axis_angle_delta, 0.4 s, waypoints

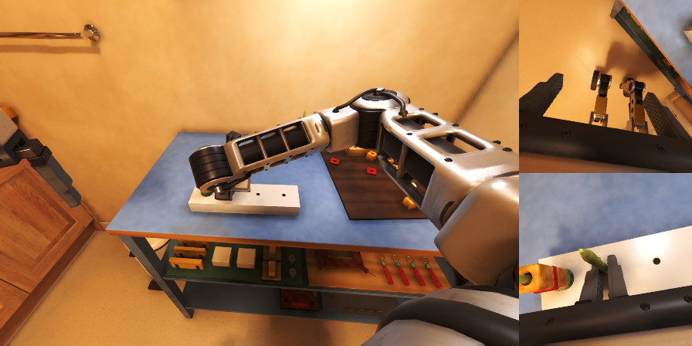R 492 -142 884, 54 -29 -79, -48 -87 -1, 8. L 397 169 1054, 0 0 -100, 0 -100 0, 110. Camera 116 -37 1257, 68 -34 -65, -44 -90 0

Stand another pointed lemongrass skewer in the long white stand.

right position: 0.0 -0.1 -0.1; rotation: -0.92 0.39 0.01 0.5; gripper: 4.6
left position: 0.0 0.0 0.0
